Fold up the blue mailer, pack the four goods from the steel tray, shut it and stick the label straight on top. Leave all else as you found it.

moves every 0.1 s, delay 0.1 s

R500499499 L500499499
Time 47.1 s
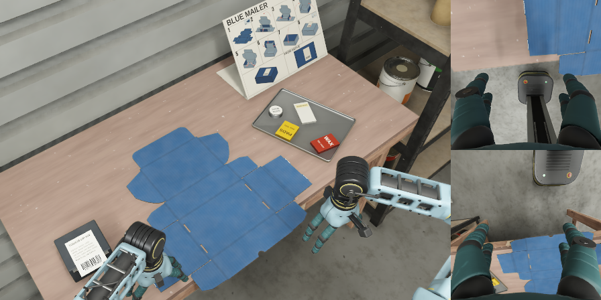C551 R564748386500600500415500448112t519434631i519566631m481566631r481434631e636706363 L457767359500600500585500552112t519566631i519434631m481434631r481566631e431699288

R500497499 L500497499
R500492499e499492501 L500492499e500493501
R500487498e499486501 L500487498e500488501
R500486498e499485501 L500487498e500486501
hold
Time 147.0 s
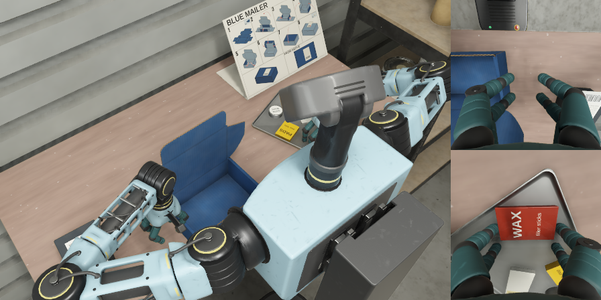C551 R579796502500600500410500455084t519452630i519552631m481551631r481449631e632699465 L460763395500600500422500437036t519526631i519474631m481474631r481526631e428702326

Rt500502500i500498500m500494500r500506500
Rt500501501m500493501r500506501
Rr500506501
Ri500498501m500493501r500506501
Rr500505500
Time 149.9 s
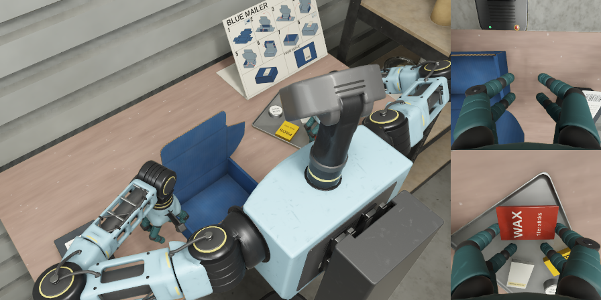C551 R579789502500600501410500455079t519455631i519550631m481531631r481477629e633698463 L460763395499600500422500437036t519526631i519474631m481474631r481526631e428702326

R478449484499496500500
R465458477499493500500
R455474470499491500500
R449486466500490500500
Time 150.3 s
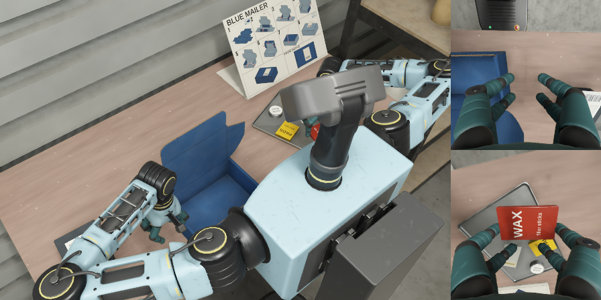C551 R571773496500600501413500451079t519455631i519550631m481529631r481477629e636695461 L460763395499600500422500437036t519526631i519474631m481474631r481526631e428702326

R447495462500491500500e471508524
R447498459500492500500
R448499458500494500500
R449500457499495500500
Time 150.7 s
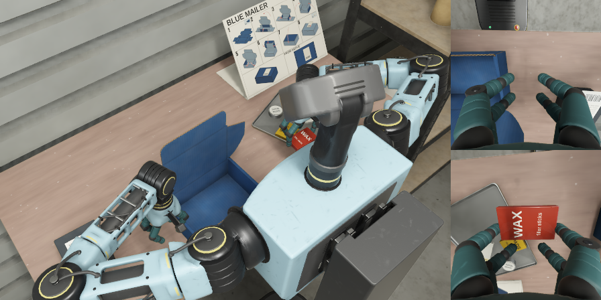C551 R553771484500600501418501442079t519455631i519550631m481529631r481477629e627697468 L460763395499600500422500437036t519526631i519474631m481474631r481526631e428702326

R449500458499495501500
R450500458499496501500
R450500458500497501500e447510518
R449500458500498501500e444510515
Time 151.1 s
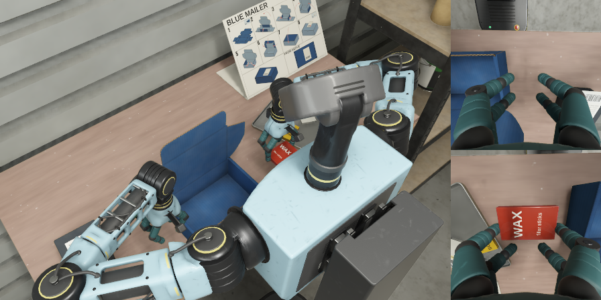C551 R536771470500600500421501438079t519455631i519550631m481529631r481477629e612701476 L460763395499600500422500437036t519526631i519474631m481474631r481526631e428702326

R449500458
R449500458
R449501458499499500500
R449500458
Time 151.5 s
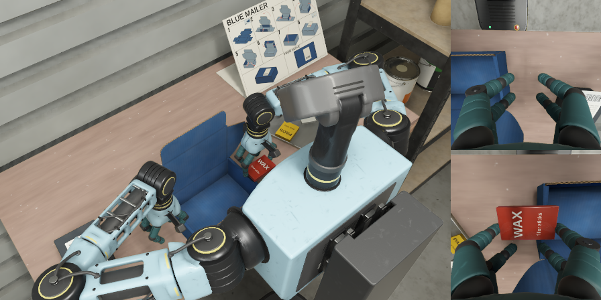C551 R518772456500600501422501437079t519455631i519550631m481529631r481477629e592705480 L460763395499600500422500437036t519526631i519474631m481474631r481526631e428702326

R449500459500499501500
R450500459500499501500
R450501459500498501500e441506481
R450502459e442505476
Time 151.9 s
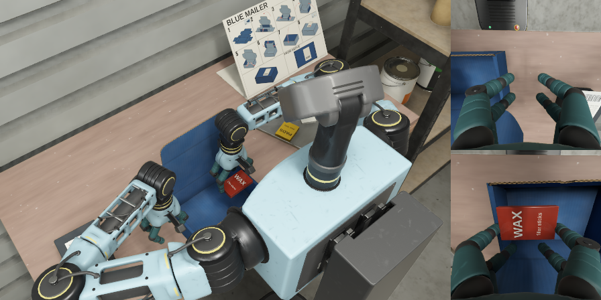C551 R500772442501600500423501436079t519455631i519550631m481529631r481477629e570709477 L460763395499600500422500437036t519526631i519474631m481474631r481526631e428702326

R453507461e447505473
R458515465
R471529476
R485542488
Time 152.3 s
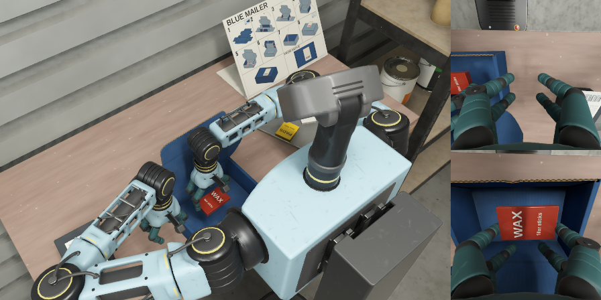C551 R485775428501600500424501435079t519455631i519550631m481529631r481477629e551711468 L460763395500600500422500437036t519526631i519474631m481474631r481526631e428702326

R496547497
R501545501
R502535501
R502525501
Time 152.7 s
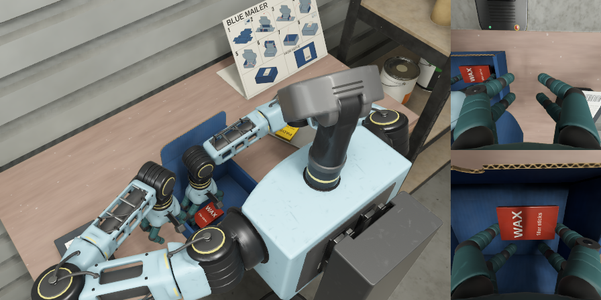C551 R482790426501600500424501435079t519455631i519550631m481529631r481477629e547718462 L460763395500600500422500437036t519526631i519474631m481474631r481526631e428702326

R502515500
R502509501
hold
hold
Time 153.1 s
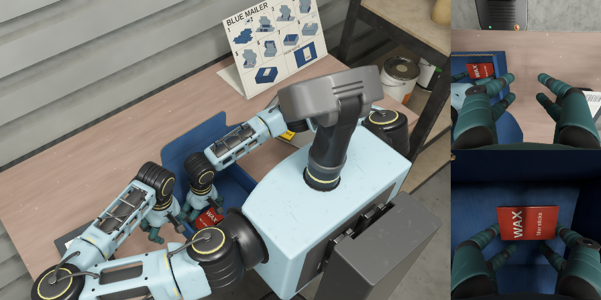C551 R482796427500600500424500435079t519455631i519550631m481528631r481477629e548721461 L460763395500600500422500437036t519526631i519474631m481474631r481526631e428702326

hold
R501500500t500506500i500492501
Rt500501500i500501500
Rt500498500i500502500m500502500r500498500
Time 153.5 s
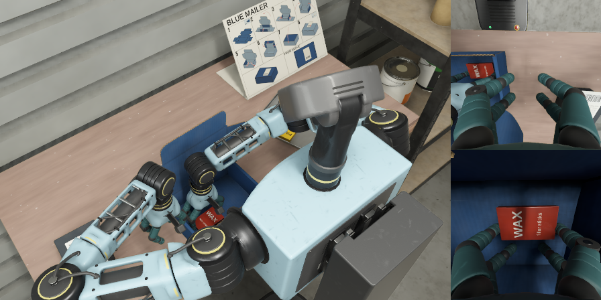C551 R482796427500600500424500435079t519455631i519551631m481529631r481477629e548721461 L460763395500600500422500437036t519526631i519474631m481474631r481526631e428702326

Rt500495500i500503500m500505500r500495500
Rt500489500i500509500m500518500r500483501
Rt500486500i500513500m500532499r500471502
Rt500493500i500508500m500533498r500474501
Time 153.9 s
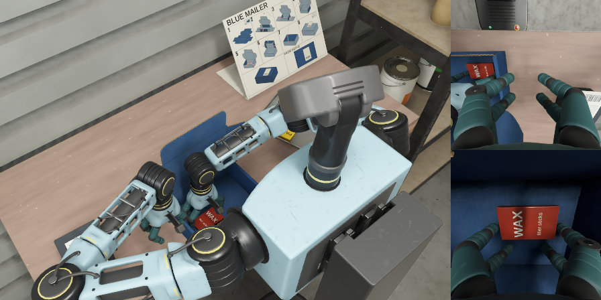C551 R482796427500600500424500435094t519448631i519557631m481536631r481468630e548721461 L460763395500600500422500437036t519526631i519474631m481474631r481526631e428702326

Rt499500500i500499500m500528496r500482500
Rt500503500i500493500m500505499r500489499
Rt500502500i500492500m500495501r500496500 L502499500
Rm500491502
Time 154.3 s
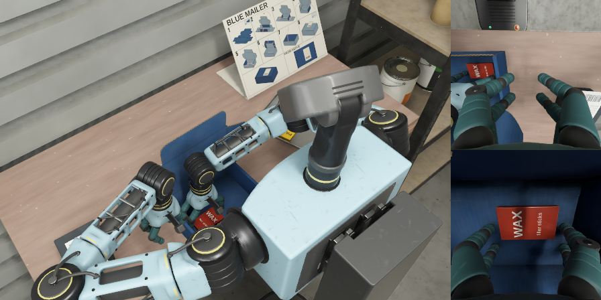C551 R482796427500600500424500435098t518445631i519559631m481563629r481446631e548721461 L460763395500600500422500437036t519526631i519474631m481474631r481526631e428702326

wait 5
R502500500
hold
hold
R503496500
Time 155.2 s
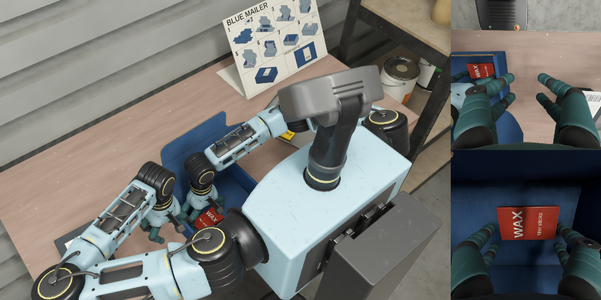C551 R482796427500600500424500435094t519445631i519555631m481556631r481445631e548721461 L460763395500600500422500437036t519526631i519474631m481474631r481526631e428702326

R503490500500499501500
R503477500
R503464501e501483510
R504450502e501476513
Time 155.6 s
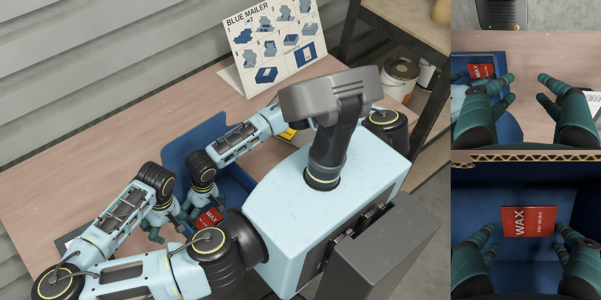C551 R483790427499600500424500435094t519445631i519555631m481556631r481445631e549719463 L460763395500600500422500437036t519526631i519474631m481474631r481526631e428702326

R508444505
R521453516500502499500
R536469528500504499500
R548485539500505499500
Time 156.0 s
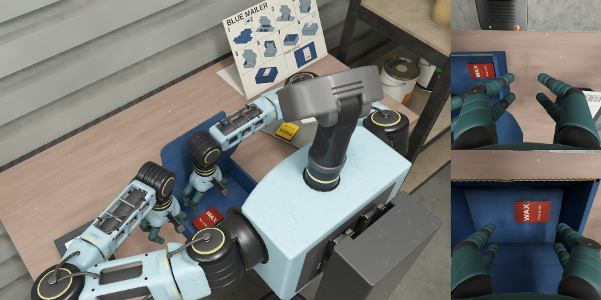C551 R486775430499600500424500435094t519445631i519555631m481556631r481445631e551712468 L460763395500600500422500437036t519526631i519474631m481474631r481526631e428702326

R553493543500505499500
R555497544500505499500
R555499543500506499500
R555499543500506499500e565489512
